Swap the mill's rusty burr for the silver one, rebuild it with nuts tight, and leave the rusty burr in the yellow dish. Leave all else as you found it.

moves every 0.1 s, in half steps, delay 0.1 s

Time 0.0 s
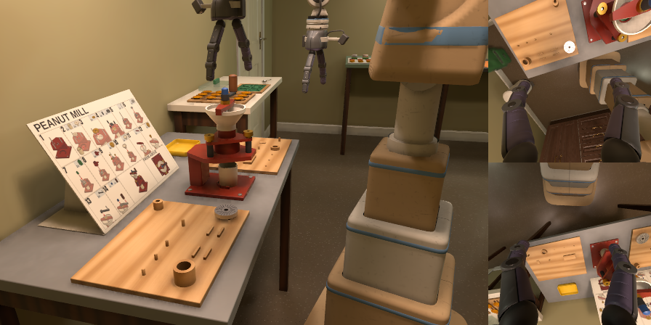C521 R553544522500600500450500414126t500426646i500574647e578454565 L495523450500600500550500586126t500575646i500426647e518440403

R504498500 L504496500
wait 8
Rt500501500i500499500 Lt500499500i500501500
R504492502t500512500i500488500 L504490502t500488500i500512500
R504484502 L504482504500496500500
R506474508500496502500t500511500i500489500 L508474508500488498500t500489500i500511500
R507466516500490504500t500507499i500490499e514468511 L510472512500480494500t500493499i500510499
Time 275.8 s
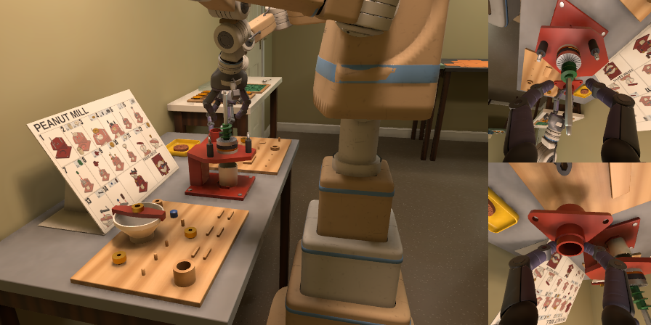C521 R478586548471591469573500432038t500473646i500528646e536496602 L490560495489590542404501472051t500534646i500467646e483478417

R501478498 L498498482498494499500
R505458488 L492498461495488497500t500495500i500505500e503488477
R509436471 L486498433493480496500t500497499i500505499
R512418456 L478498413490474494500t500490497i500515496
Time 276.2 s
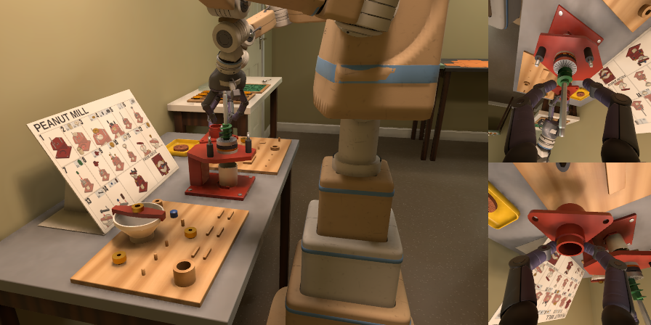C521 R479578546471591469573500432038t500473646i500528646e536492602 L488560487487592537407502464040t500529646i500472646e484476412

R513412445 L476498403488470493500t500495499i500506499
R514408439500502500500 L475500397486466493500t500501501i500498501
R515410437e479444464 L474502403486466493500
R516408438e483438463 L476508409485468491500
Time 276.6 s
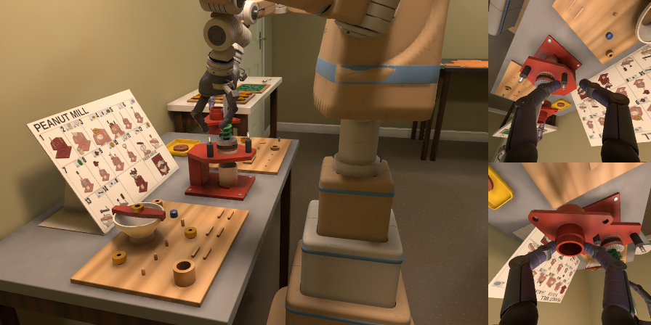C521 R482559534471591470572500431038t500473646i500528646e533481597 L482560466484595526418502443034t500526646i500475646e486474398

R518408438500500498500e483440457 L477516415487468491500
R518412440e488444458 L479524423487466491500t500501500
R516410440e491442455 L480528429489466490500i500499500
R516408440500502498500e494442452 L482536434489466488500
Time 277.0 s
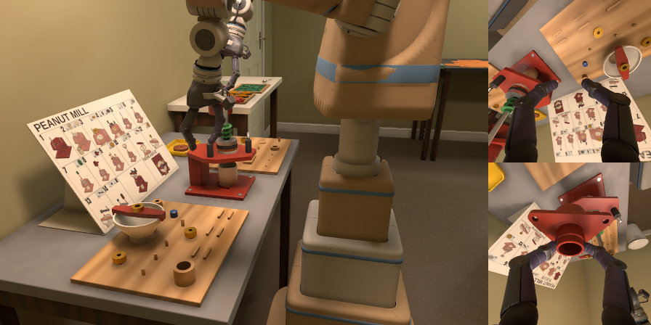C521 R485540520471591470572500431038t500473646i500528646e531468588 L477566448487598514435502424038t500528646i500473646e488477389

R516410440e498444449 L484544442489468488500
R516410440e502444448 L485550448491468488500
R517412442 L486558452491466490500
R516428449 L488566458491468490500
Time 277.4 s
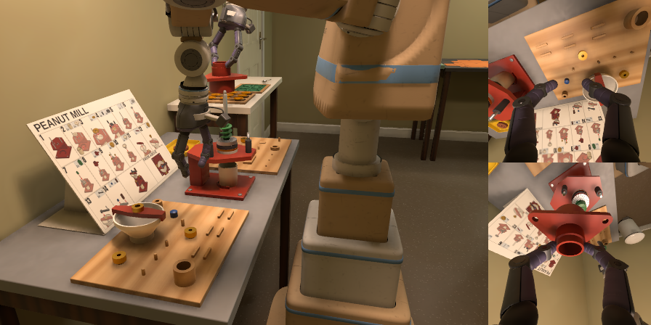C521 R488520506472591470571499430038t500473646i500528646e531455577 L473579435495600504458501409039t500528646i500473646e488483386

R513456462 L489572466494474491500
R510488473498502500500 L491576473494480493500e491542515
R507524486 L496572483497486497500
R505548497 L500560490498492499500
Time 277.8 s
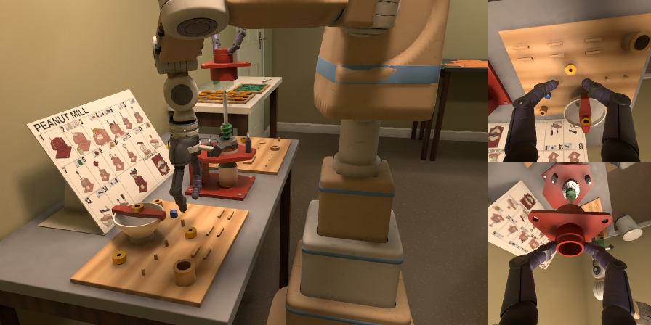C521 R490519501471591470571499429038t500473646i500528646e530454572 L471594430500600500470500404039t500528646i500473646e487493388

R502556501 L501542496
R502558501 L502524500
R504558501
R504558501
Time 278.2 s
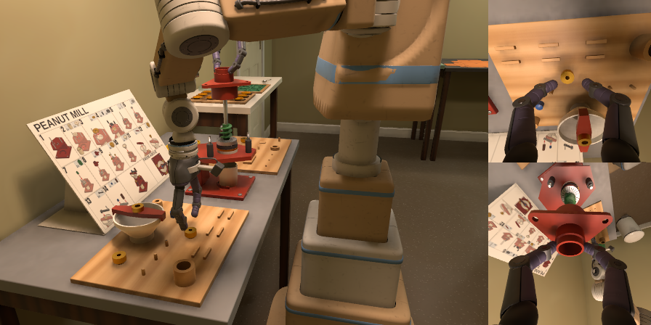C521 R489534501471591470571499429038t500473646i500528646e526461572 L471600429500600500472500404039t500528646i500473646e486497389

R504558501e484532500 L502496501
R503558503
R503556503
R505552503
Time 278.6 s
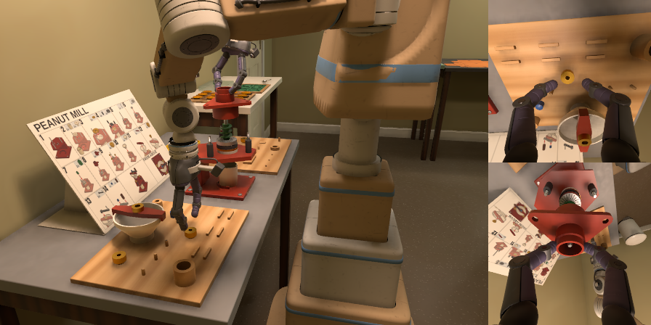C521 R489546501472591470571499429038t500473646i500528646e523469572 L471600429500600500472500404039t500528646i500473646e486497389

R504536501
R502520501
R502506501
hold
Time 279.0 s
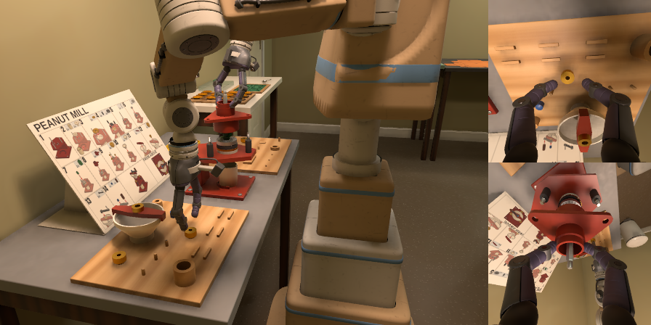C521 R489552501471591470571499429038t500473646i500528646e521473572 L471600429500600500472500404039t500528646i500473646e486497389

hold
hold
R505496503
R505496505 L503496503
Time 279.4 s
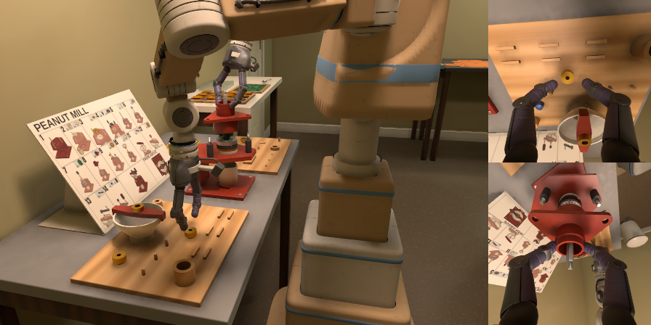C521 R489552501471591470571499429038t500473646i500528646e521473572 L471600429500600500472500404039t500528646i500473646e486497389

hold
R503496503 L503496503
hold
hold
R502504501 L502506501
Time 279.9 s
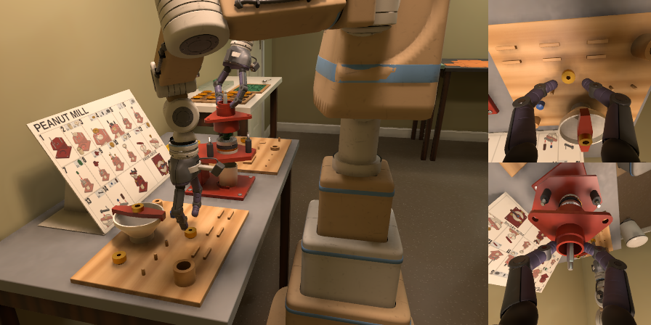C521 R490552501471591470571499429038t500473646i500528646e521473573 L471600429500600500472500404039t500528646i500473646e486497390

R502512501498500500500 L501514504
R502522501 L501526504
R502526501 L501532504
R502526501 L503528503
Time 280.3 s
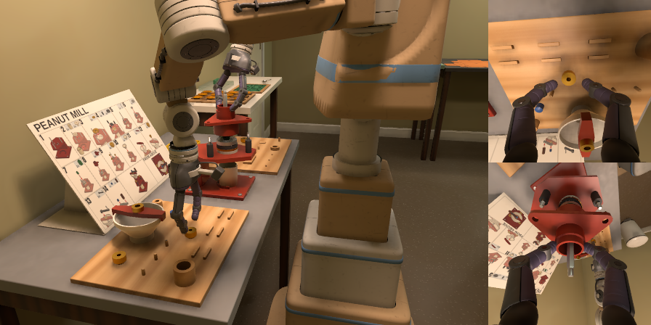C521 R489556501471591469571498429038t500473646i500528646e520477573 L471605430500600500472500404039t500528646i500473646e486500392

R504524501 L502518501
R504520501 L502508501
R504516501
R502512501
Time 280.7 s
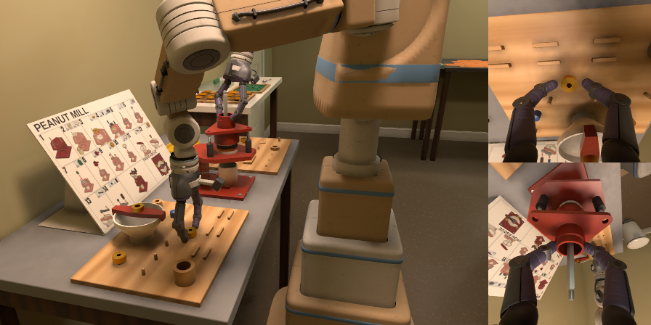C521 R489561501471591469571498429038t500473646i500528646e520481573 L471609430500600500472500404039t500528646i500473646e486503392

R502514501
R503516503
R503516503
R502512501
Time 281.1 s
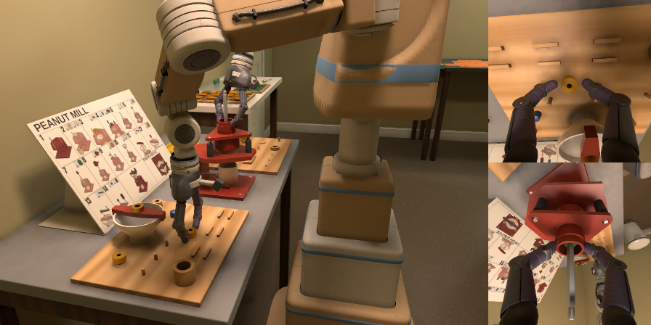C521 R489565501471591469571498429038t500473646i500528646e519483573 L471609430500600500472500404039t500528646i500473646e486502392

R504512501
hold
hold
hold
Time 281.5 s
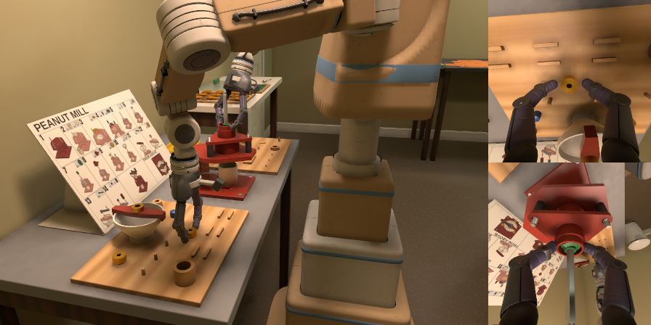C521 R489567501471591469571498429038t500473646i500527646e519485573 L471609430500600500472500404039t500528646i500473646e486502392

R502498501t500511497i500483496 Lt500495500i500505500
Rt500501500i500499500
Rt500498500i500502500 Lt500495500
Rt500496500i500504500 Lt500495500i500505500
Rt500489500i500510500 Lt500495500i500505500
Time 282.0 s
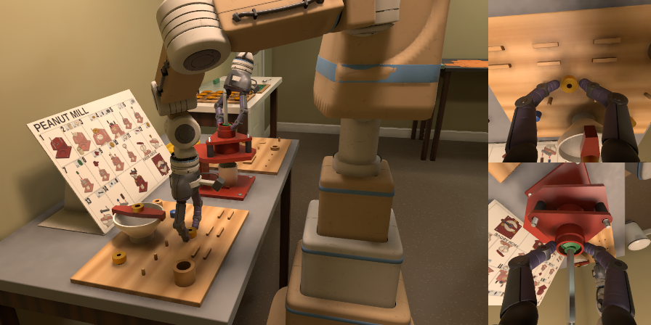C521 R489567501471591469571498429042t500471646i500530646e519485573 L471609430500600500472500404029t500523646i500477646e486502392

Rt500486500i500512500 Lt500495500
R502498501t500490500i500509500 Lt500498500i500505500
Rt500496500i500504500 Lt500496498i500506498
Lt500491496i500514495
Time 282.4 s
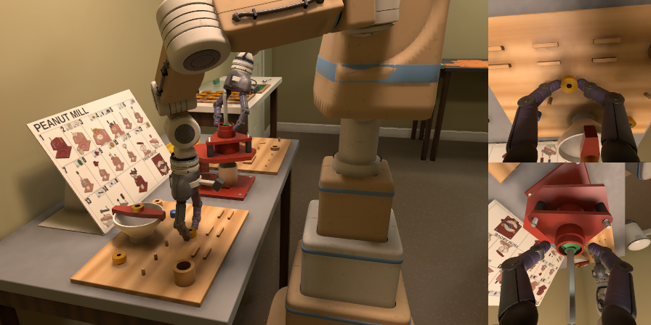C521 R489568501471591469571498429065t500458646i500540646e519485573 L471609430500600500472500404023t500520646i500480647e486502392

Rt500501500 Lt500486495i500519492
Lt500487495
Lt500487495
Li500519492
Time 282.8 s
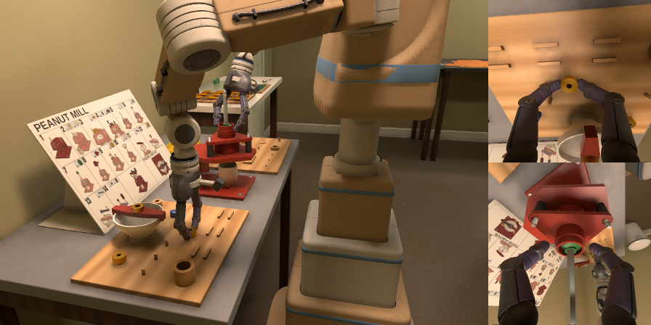C521 R489568501471591469571498429065t500459646i500540646e519485573 L471609430500600500472500404020t500518645i500481646e486503392

hold
R505494503
R508486506
R511474510e506476509
R514460513
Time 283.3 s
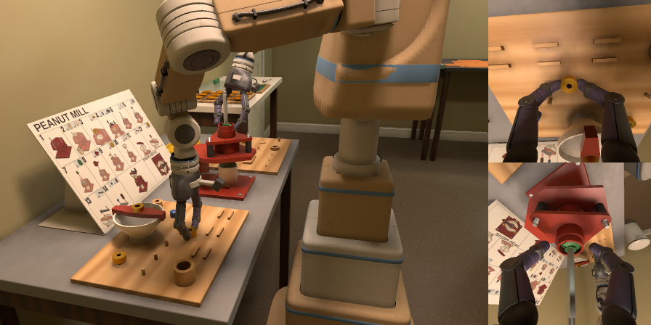C521 R490565502471591469571498429065t500459646i500540646e520482574 L471609430500600500472500404020t500518645i500481646e486503392

R514460513 L502492501
R511468512 L502486501
R508482508 L502476501
L502464500
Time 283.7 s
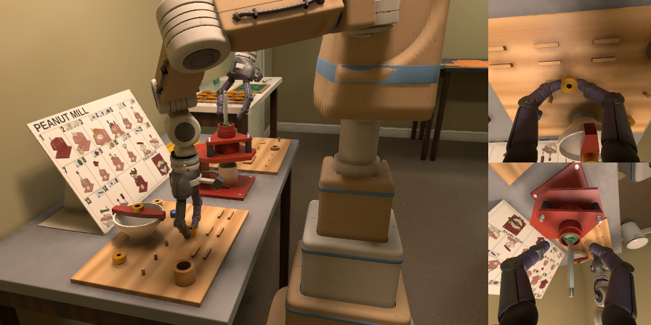C521 R492559504471591469571498429065t500459646i500540646e521477576 L471606430500600500472500404020t500518645i500481646e486501392

L502462500
L502466501
L502478501
L502488501
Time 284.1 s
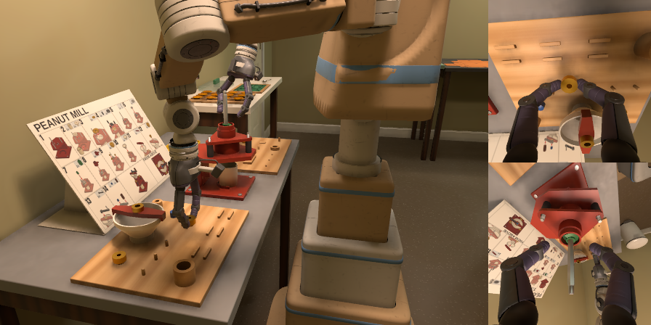C521 R492559504471591469571498429065t500459646i500540646e522477576 L471600430500600500472500404020t500518645i500481646e486498390

hold
hold
R503484503500498500500t500506500i500494500 L504484507500496500500
R504474509502494500500t500512500i500488500 L510470514500492500500e496478509
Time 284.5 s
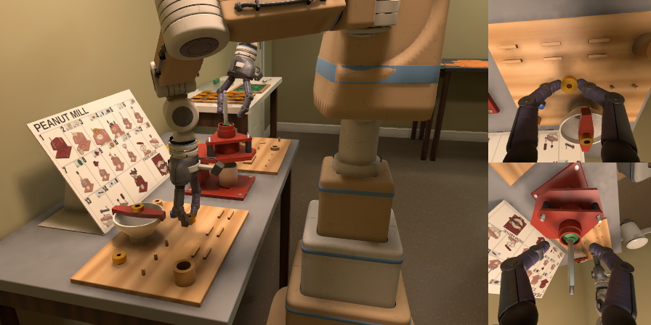C521 R492558504472591469571498430063t500460646i500540646e522477576 L471599431500600500473500404020t500518645i500481646e486497390

R506482525504484499500t500512500i500488500 L516446525500488500500e495468512
R506498542504474499500t500503500i500496500 L521426536500484500500e493462514
R505510552506466499500t500507498i500489498 L524410546500482500500e494452518
R505516554508464498500t500502500i500497500 L525402550500480500500
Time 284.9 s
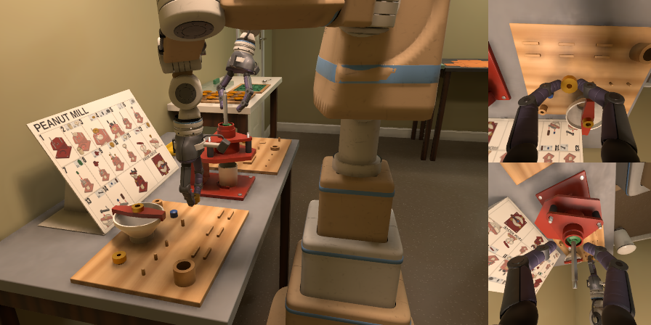C521 R493557512478592467582500443043t500470646i500530646e525476584 L474585437499600500483500401020t500518645i500481646e485488392

R507520554508464498500t500508499i500490498 L526400549500478498500e497436532
R507520554508462498500t500501500i500498500 L528400549500478498500e503420536
R506520556508462500500t500498501i500502501 L528398549500478498500e511410543
R505520554508464500500 L528402549500478498500e514422542
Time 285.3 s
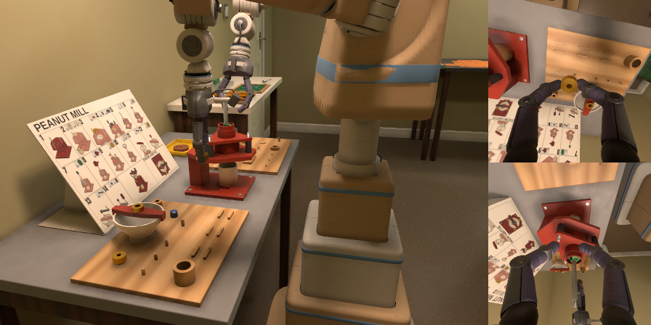C521 R494562524488594468595501468033t500474645i500523646e529478590 L480564448499600500500500400020t500518645i500481646e486472399

R507520552508464498500 L529404552500476500500e520424540
R507520552508464498500 L530406554500476500500e526426545
R505518552508464500500 L530406556500474498500e528434547
R505518554509462502500 L533406560501472498500e532438548
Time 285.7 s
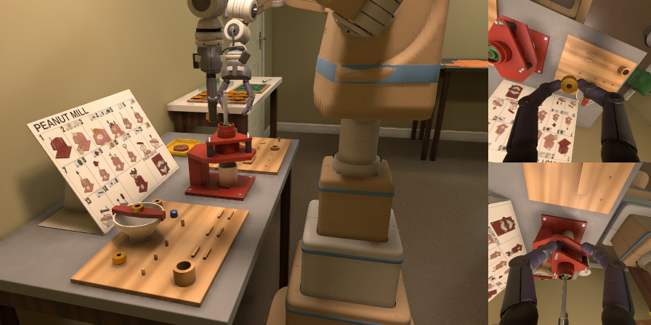C521 R495566535497596471600501495039t500472646i500527647e531478593 L485544459499600500518500402020t500518645i500481646e492456408

R507520552509462502500 L534412564502472500500e540438552
R507520552509462502500 L535418566500472500500e539448556
R507520554509462502500 L535428566500470500500e533462558
R507520554507462502500 L533442558501472498500e521480552
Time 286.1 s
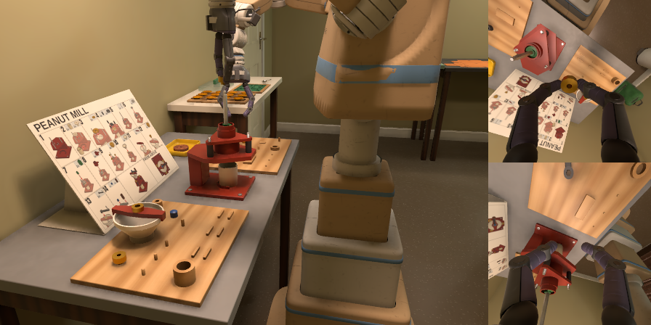C521 R496571547503597477597502523039t500472646i500527647e532478595 L492526473499600500539500408020t500518645i500481646e500444420

R507520552507464502500 L525462541501480498500e512492540
R506520550507464502500 L517476529500486500500
R504520550509462504500 L517482527500486500500
R506520550507462504500e501512506 L521486534502484500500
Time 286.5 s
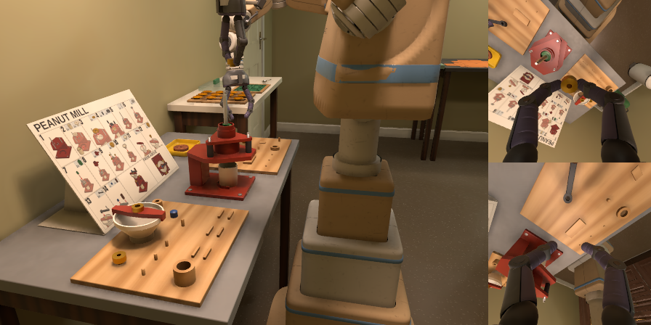C521 R497576559507598483587502549039t500472646i500527647e532478595 L497520482500600500551500414020t500518645i500481646e503442427

R506518550507462504500e505518513 L526506547502478501500
R507520552508462506500e508522517 L530530554500474502500
R507520552506464507500e507522513 L526552545500480500500
R508520550505464505500e511522518 L520568530502486500500
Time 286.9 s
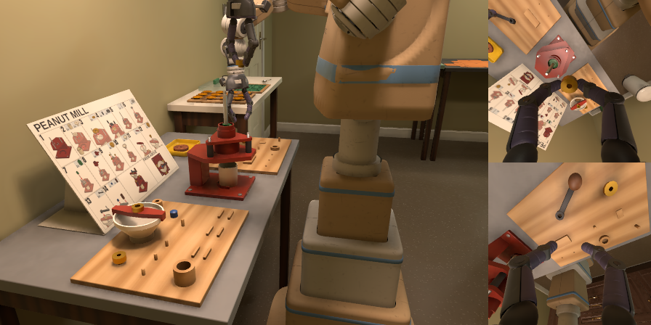C521 R498581571507599489570503571039t500472646i500527647e534482599 L502526493499600500564500423020t500518645i500481646e503446438

R508518550506464507500e512518516 L512574516502490500500
R506518548506462507500e512518516 L508572506500494500500
R506516548506462507500e512516514 L506566507502496500500
R509520551506462507500e514518513 L505570503
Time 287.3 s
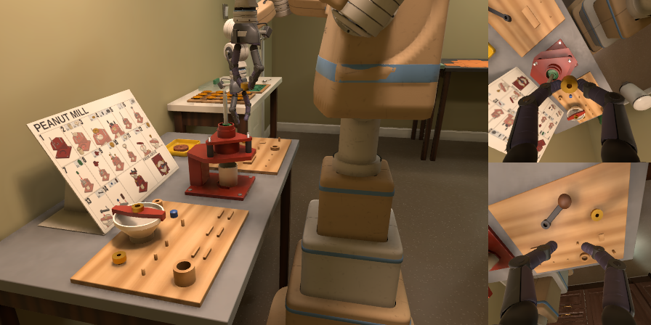C521 R499586582505600494548503588039t500472646i500527647e538486603 L504543496500600500569500427020t500518645i500481646e498456444

R506520550506464507500e515520519 L504564501502498501500
R508524550506464507500e517524518 L504564499
R507532546505466505500 L504560499
R506544540505470505500 L501558498500500500500
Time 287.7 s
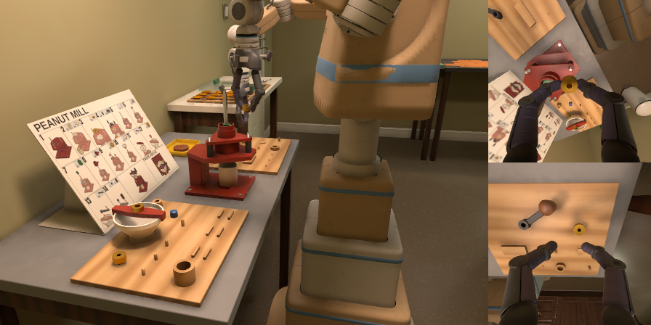C521 R500592593502600499523501597039t500472646i500527647e541490607 L504557497499600500569501428020t500518645i500481646e495465447

R504542526503480503500 L501548496
R502530510 L501534498
R504514499 L503516497
hold
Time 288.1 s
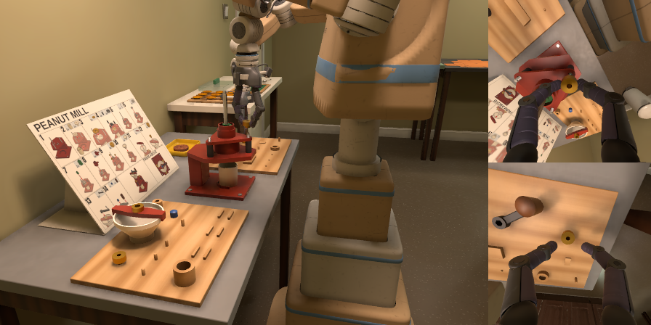C521 R500600597500600500514500599039t500472646i500527647e541494607 L504565497499600500569501428020t500518645i500481646e494471449

hold
R501496498
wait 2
R501496496 L501498496
R501496494 L501498494
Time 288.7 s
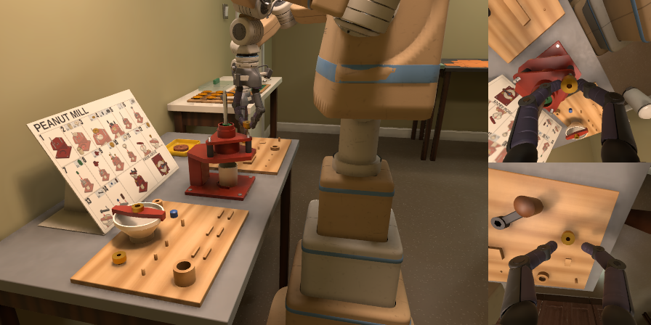C521 R500600597500600500515500599039t500472646i500527647e541494607 L504565496499600500569501428020t500518645i500481646e494471449

hold
hold
hold
L503502497
L503508497
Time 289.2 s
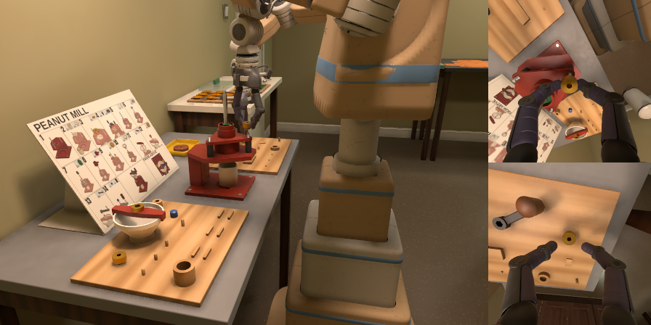C521 R500600596500600500515500599039t500472646i500527647e541494607 L504566496499600500569501428020t500518646i500481646e494471449

L504512499500500498500
L504512499
L501512498
L501510498
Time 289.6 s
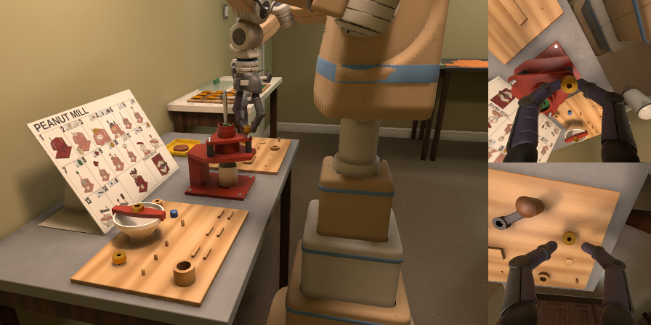C521 R500600596500600500515500599039t500472646i500527647e541494607 L504569496500600500569500428020t500518646i500481646e493473449

L501508498
L501506498
hold
hold
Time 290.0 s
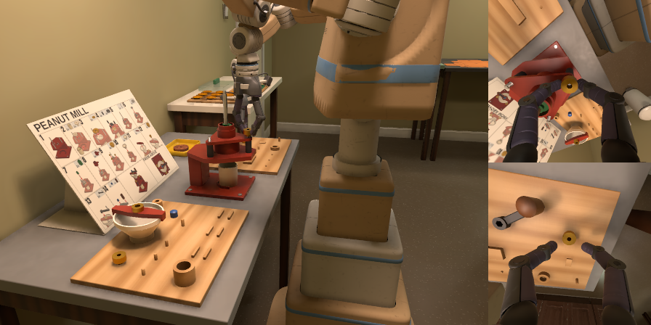C521 R500600596500600500515500599039t500472646i500527647e541494607 L504570496500600500569500428020t500518646i500482646e493474450

L501500498500508500500
L501500498500518500500
L501498498500534502500t500486495i500520492e505490505
L501498498500552502500
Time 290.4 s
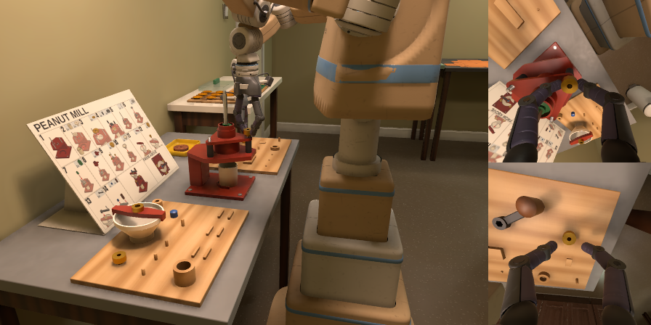C521 R500600596500600500515500599039t500472646i500527647e541494606 L504570496500600500559500419020t500519646i500482646e494473450

L501500498500578500500
L501500498500602500500e512480507
L501498498500610500500
L501498498500612500500
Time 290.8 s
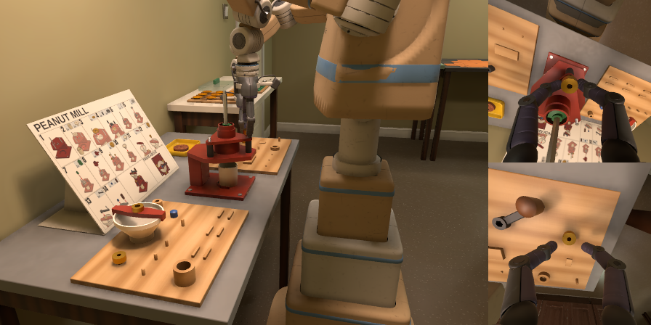C521 R500600596500600500515500599039t500472646i500527647e541494606 L504570496500600500495500400020t500519646i500482646e496469451

L501500498500612500500e512480507
L501500498500614500500e508490506
L501498498500612500500
L501498498500612500500e500502502
